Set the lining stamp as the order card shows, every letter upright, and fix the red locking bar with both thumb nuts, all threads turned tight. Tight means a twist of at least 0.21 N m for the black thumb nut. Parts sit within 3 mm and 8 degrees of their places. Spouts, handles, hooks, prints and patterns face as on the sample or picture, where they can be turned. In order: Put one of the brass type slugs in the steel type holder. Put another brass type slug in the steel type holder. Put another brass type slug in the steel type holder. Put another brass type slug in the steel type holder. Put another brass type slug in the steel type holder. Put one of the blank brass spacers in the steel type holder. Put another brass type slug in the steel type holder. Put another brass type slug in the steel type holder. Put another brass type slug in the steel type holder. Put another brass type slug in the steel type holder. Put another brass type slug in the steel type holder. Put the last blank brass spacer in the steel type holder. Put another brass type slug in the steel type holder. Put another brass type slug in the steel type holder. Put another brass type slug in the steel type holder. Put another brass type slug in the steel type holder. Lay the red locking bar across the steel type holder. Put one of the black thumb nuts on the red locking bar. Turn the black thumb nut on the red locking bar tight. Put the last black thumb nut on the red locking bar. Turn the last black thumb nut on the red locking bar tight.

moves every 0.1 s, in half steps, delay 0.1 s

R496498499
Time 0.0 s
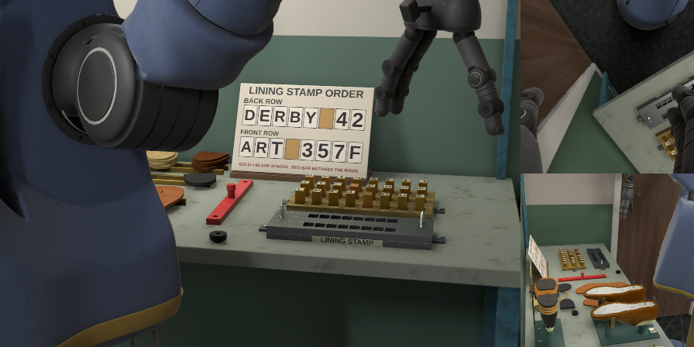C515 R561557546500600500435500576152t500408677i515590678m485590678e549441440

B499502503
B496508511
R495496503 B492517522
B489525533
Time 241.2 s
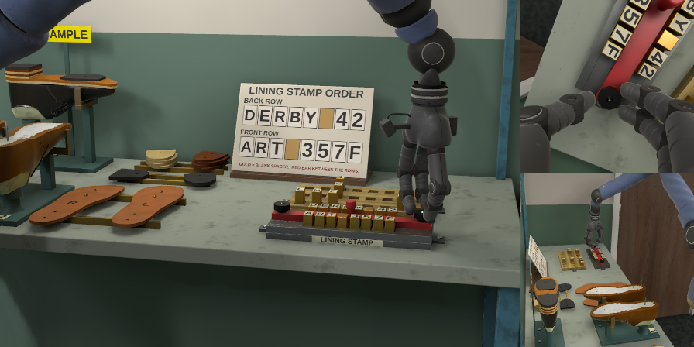C515 R568610605499600500460500592029t500474676i515525678m485525678e501463535

R498498500500460498500
R498496500500486500500t500504500
R498496498t500501500i500501500m500496500
Rt500499500i500501500m500496500
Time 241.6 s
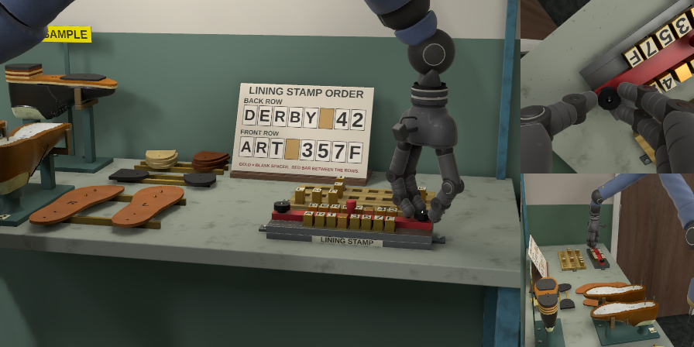C515 R569610605499600500436500577022t500477677i515522678m485522678e500461537

Rt500502499i500498499m500499499
Rt500507498i500494499m500496499
Rm500496498
Rt500505499
R499496496t500506498i500495498m500495498
Rt500507498i500494498
Rt500507497i500493497m500494498
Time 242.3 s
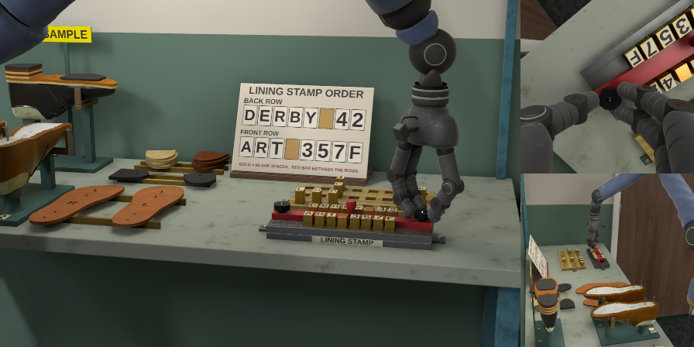C515 R569610605499600500437500577020t500479676i515521678m485521678e500461537

Rt500508497i500492497m500493498
Rt500509496i500491497m500492497
R497496497500506498500m500491497
R497496497500544498500t500509497
R497496497500584500500i500491497
R497496495500602502500e526548467
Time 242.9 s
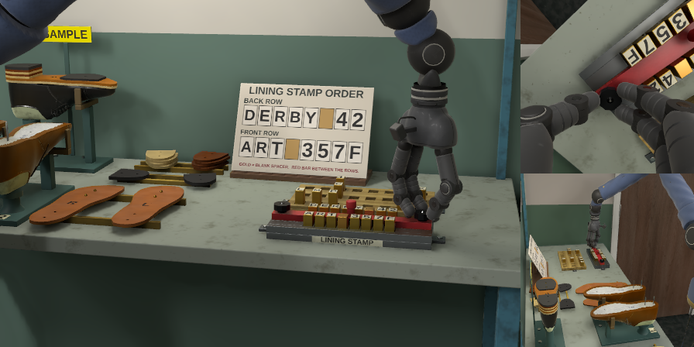C515 R569610605500600500456500590019t500480676i515521678m485521678e502465532

R495496497500604500500
R494496499500602500500
R496498499500600500500e523548479
R498498500500600500500
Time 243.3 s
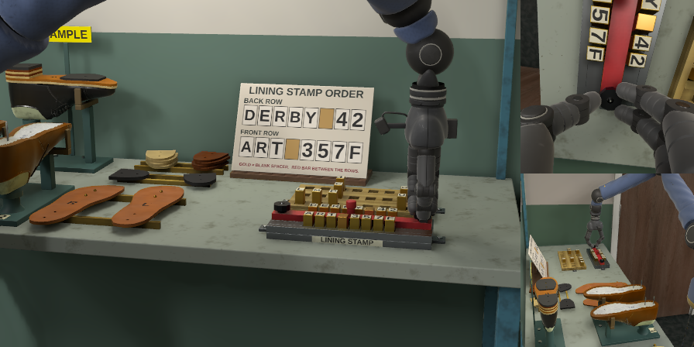C515 R568610605500600501532500595016t500481675i515519677m485520677e506474524

R498498500500600500500
R498498498500488500500
hold
hold
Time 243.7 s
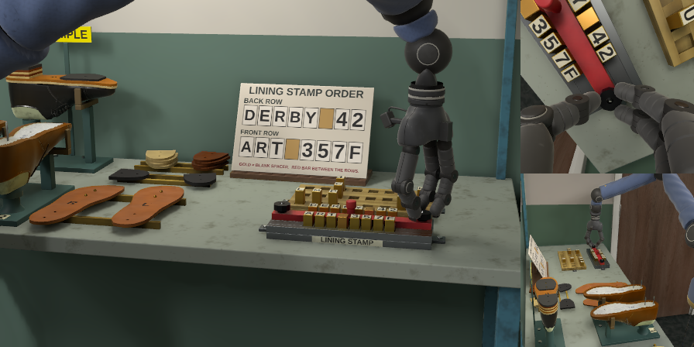C515 R568609605500600500558500582015t500481675i515519677m485519677e507476523

R498498498
hold
R498496498500500500500
hold
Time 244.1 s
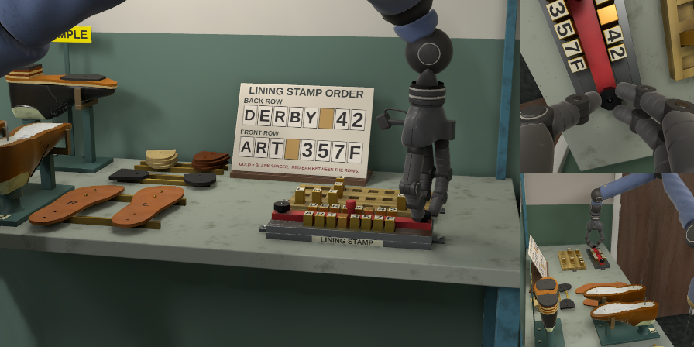C515 R568609605500600500554500584015t500481675i515519677m485519677e507476523

hold
Rt500504499i500495499m500496499
Rt500503499i500496499m500497499
R498498498500498500500t500501500i500498500m500499500
R498500498500496500500t500500499i500500499m500500499
Rt500498500i500501500m500502500
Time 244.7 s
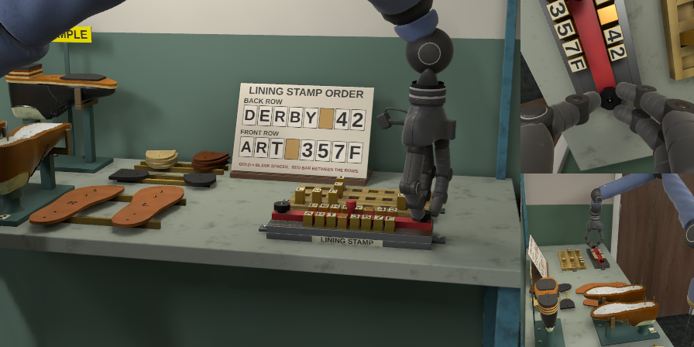C515 R568609605500600500553500585017t500480676i515520677m485519677e507476523

Rt500497500i500503500m500503500
R496498499m500503500
hold
Ri500502500m500502500
Ri500501500
R498496500500494498500
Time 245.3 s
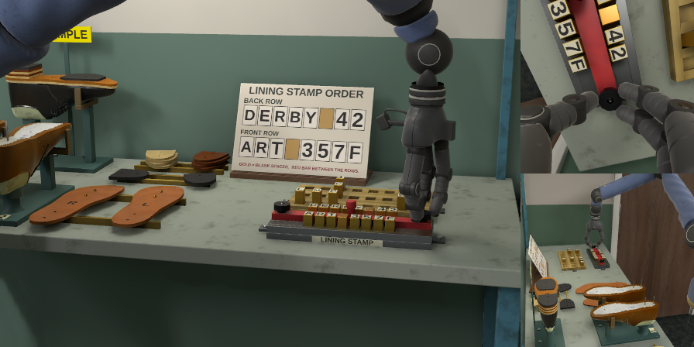C515 R568610605500600500552500585023t500478676i515523677m485523677e507476523

R500498500500476498500i500499500
R500498498500456500500t500498500i500499500
R500500498500438500500i500501500
R500500498500434500500t500498501i500497501m500498501
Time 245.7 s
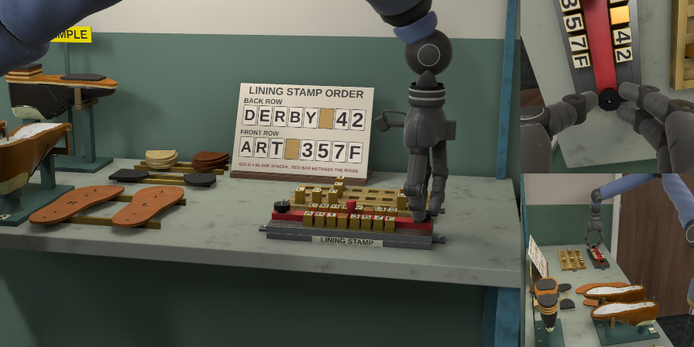C515 R568610605500600500530500595024t500477676i515523677m485523677e506473526

R498500500500458500500t500498501
R498498500500482500500m500497501
Ri500501500m500496500
Rm500495500
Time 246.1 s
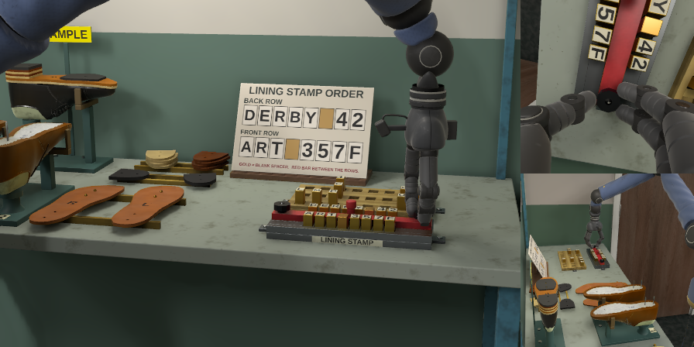C515 R568611605500600500503500600024t500475677i515521679m485521678e505471528

Rm500495500
Rt500507498i500493498m500495498
Rt500517494i500485495m500488495
Rt500525489i500479492m500481491
Rt500521491i500482493m500483493
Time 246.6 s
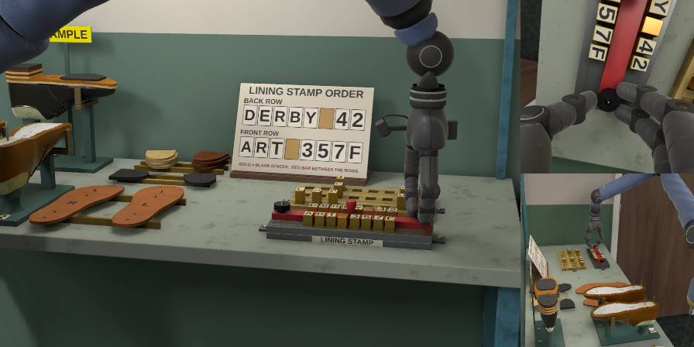C515 R568611605500600500503500600018t500478676i515519677m485518678e505471528

Rt500519492i500484494m500484494
Rt500521491i500482493m500482493
Rt500523490i500480493m500480492
Ri500480492
hold
R497494497500504498500t500524489
R497494497500516498500
R497494497500526500500
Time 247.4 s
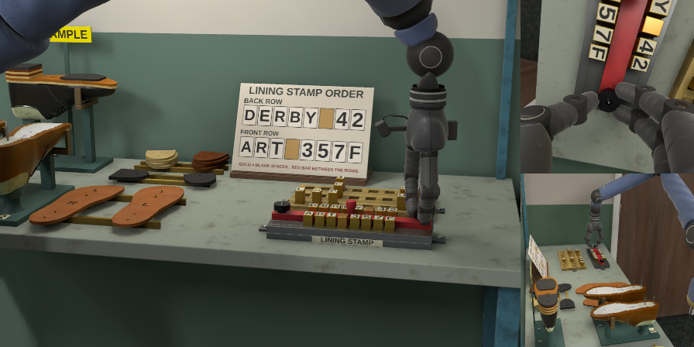C515 R568611605500600500506500600018t500478675i515519677m485518678e505471527

R497494497500530500500
R497494497500528500500
R498496498500500500500
hold
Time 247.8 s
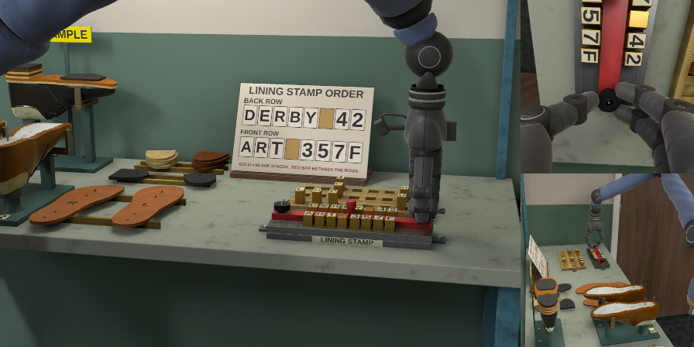C515 R568611605500600500523500597018t500478675i515518677m485519678e506473525

hold
hold
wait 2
R497496497500508500500
R497496497500512500500
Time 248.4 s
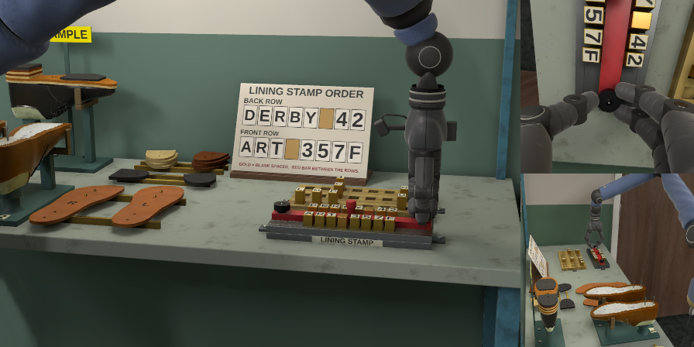C515 R568611605500600500519500598018t500478675i515518677m485519678e506473525

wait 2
Rt500518493i500485495m500483494
Rt500506498i500495498m500494498
Rt500499500i500501500m500501500
R498494498t500498500i500502500m500502500
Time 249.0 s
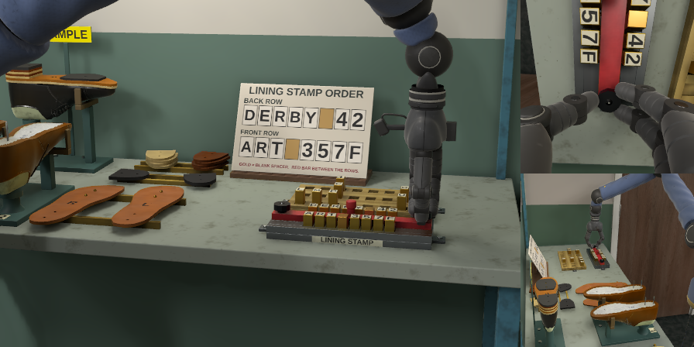C515 R568611605500600501522499597020t500478676i515519678m485520678e506473525

Rt500497500i500502500m500502500
R498488498t500500499i500499500m500499500
R498468500t500496500i500505500m500504500
R498444500t500489500i500514499m500514499
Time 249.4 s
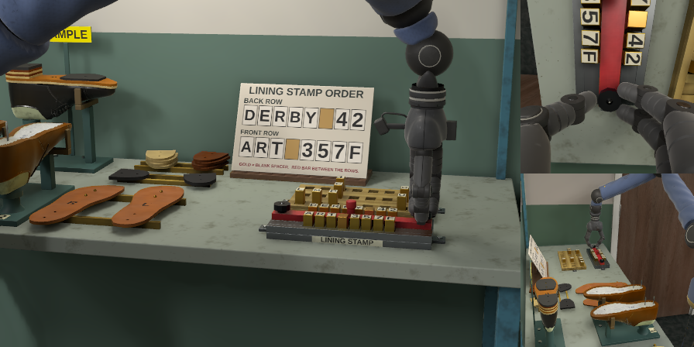C515 R568609605500600500523500597024t500476675i515522678m485523679e505472525

R496420499t500489501i500514500m500513499
R496402499i500509500m500509500
R498398500e473456512
R498408498
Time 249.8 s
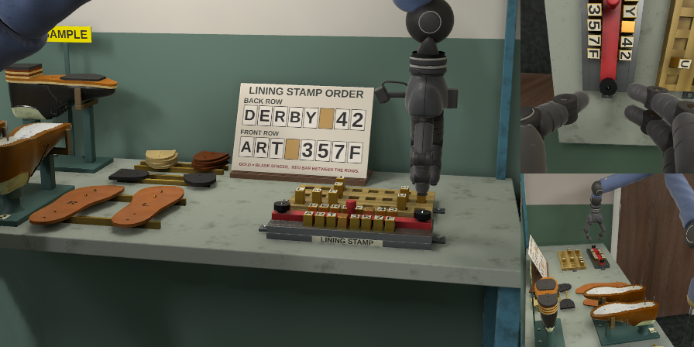C515 R568591605500600500523499597047t500465676i515534678m485535678e499462524

R498430500m500499500
R498454500
R498478498
R498492498
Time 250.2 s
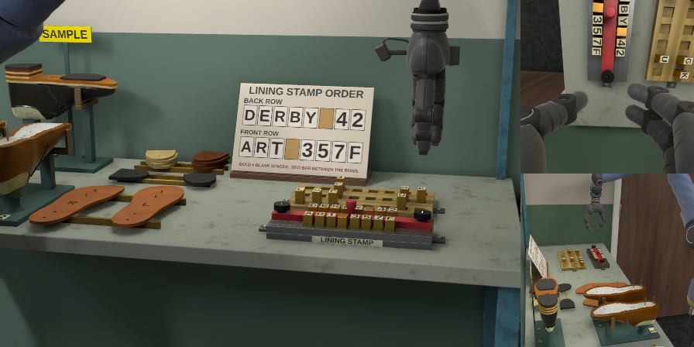C515 R568578605500600500523500597047t500465676i515534678m485535678e495457525

hold
hold
hold
hold
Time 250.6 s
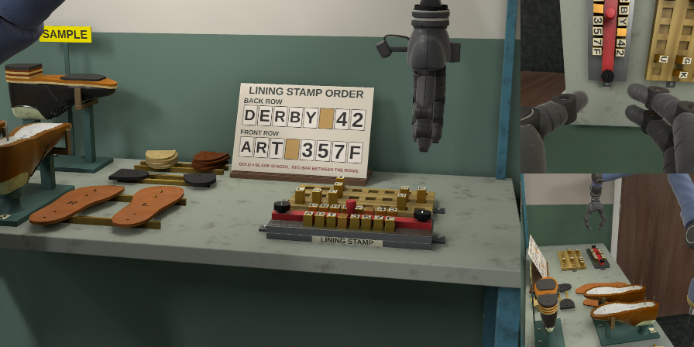C515 R568578605500600500523500597047t500465676i515534678m485535678e495457525

hold
hold
hold
hold
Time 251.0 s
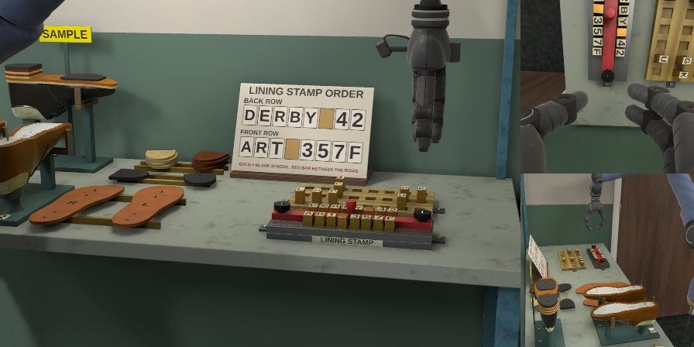C515 R568578605500600500523500597047t500465676i515534678m485535678e495457525

done
